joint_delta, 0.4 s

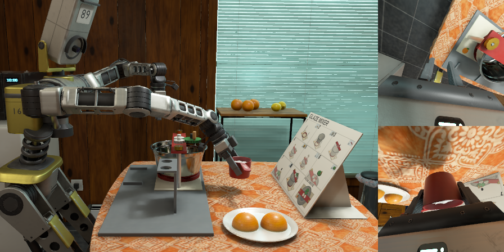R joints 91 1 -118 43 -102 55 69, 694 -88 846, 56 -15 -82, 27 96 0, 78. L joints 121 62 -110 116 -74 91 -114, 383 262 974, 0 0 -100, 25 -97 0, 32. Torso joints 346. Base. Camera 473 -1291 1227, 3 98 -19, 100 -3 1

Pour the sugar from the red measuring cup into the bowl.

R651560527727521615598490 L501500500500500501500500 B500500500
